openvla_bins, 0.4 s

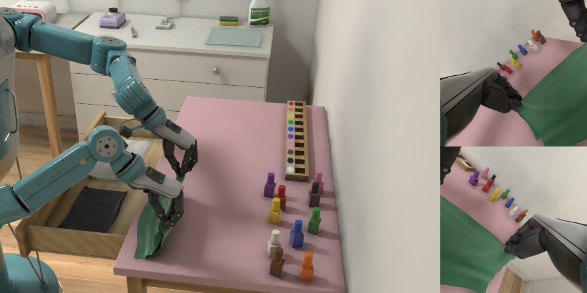R -111 157 1115, 5 87 50, 99 2 -13, 0, tips 16 38 125, 21 49 125, 4 46 125. L -94 61 1282, 4 87 50, -99 -2 12, 0, tips 13 -39 124, 22 -47 124, 4 -49 126. Base. Camera 1560, 3 -86 -51

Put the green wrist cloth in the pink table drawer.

110 95 117 127 133 119 0 128 128 128 128 128 128 128 128 128 112 94 116 127 133 119 2 128 128 128 128 128 128 128 128 128 128 128 128
